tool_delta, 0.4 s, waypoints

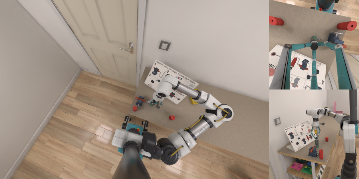R 172 791 192, 0 100 0, -77 0 63, 22, tips 0 -18 198, 16 9 199, -14 8 199. Base. Camera 944, 0 93 36, 100 0 0

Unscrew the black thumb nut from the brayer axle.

R500500501500500499506t500497500i503501500m498502500 B500500500
